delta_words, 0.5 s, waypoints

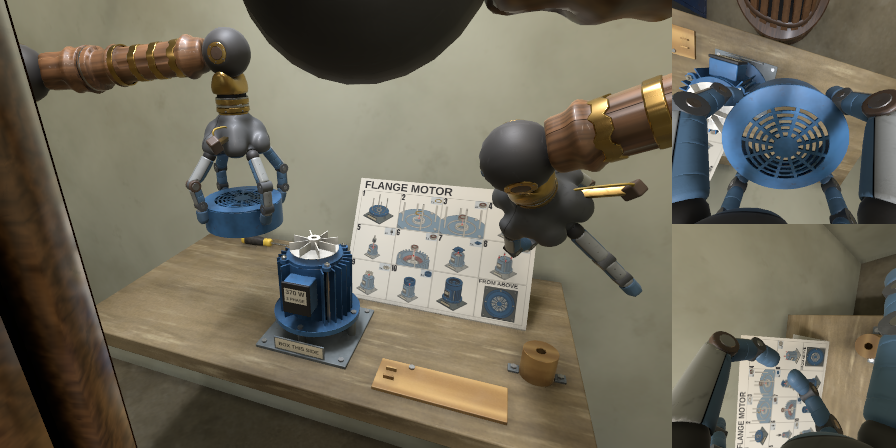R 354 278 630, 54 57 62, -68 73 -8, 22, tips 0 -21 163, 146 0 158, 0 21 163, -146 0 157. L -191 283 777, 0 100 0, -77 0 -63, 148, tips 0 85 179, 83 0 179, 0 -82 179, -85 0 179. Base. Camera 569, -1 39 92, 100 2 0

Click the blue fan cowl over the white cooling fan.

R right 1 down 1 tipaway 0t500500500i499500501r500500501 L right 131 up 3 near 25 cw 1 close 15t500466497i451500492m500548492r550500493 B500500500
